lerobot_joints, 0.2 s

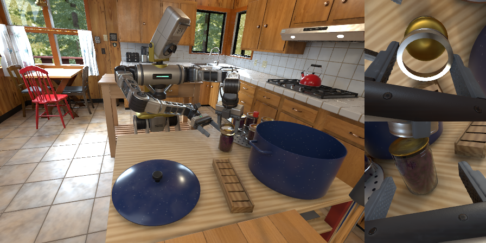R joints 76 -6 -108 93 -3 -79 -77, 477 175 79, 90 35 -25, 36 -93 0, 88. L joints 97 24 -95 61 -87 103 162, 545 203 131, -12 18 -98, 81 59 0, 70. Torso joints 397. Base. Camera 1166 -273 482, -85 34 -41, 35 94 5
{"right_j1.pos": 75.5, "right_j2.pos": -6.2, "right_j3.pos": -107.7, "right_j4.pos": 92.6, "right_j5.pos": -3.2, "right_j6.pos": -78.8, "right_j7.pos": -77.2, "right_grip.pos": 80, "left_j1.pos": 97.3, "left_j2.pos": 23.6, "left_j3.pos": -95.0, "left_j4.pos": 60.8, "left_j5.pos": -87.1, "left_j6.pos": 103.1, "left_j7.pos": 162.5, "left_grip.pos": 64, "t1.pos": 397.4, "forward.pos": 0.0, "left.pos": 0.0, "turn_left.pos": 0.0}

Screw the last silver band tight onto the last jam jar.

{"right_j1.pos": 74.6, "right_j2.pos": -8.9, "right_j3.pos": -107.6, "right_j4.pos": 89.0, "right_j5.pos": -3.2, "right_j6.pos": -77.1, "right_j7.pos": -77.4, "right_grip.pos": 80, "left_j1.pos": 97.3, "left_j2.pos": 23.6, "left_j3.pos": -95.0, "left_j4.pos": 60.8, "left_j5.pos": -87.1, "left_j6.pos": 103.1, "left_j7.pos": 162.4, "left_grip.pos": 52, "t1.pos": 397.4, "forward.pos": 0.0, "left.pos": 0.0, "turn_left.pos": 0.0}
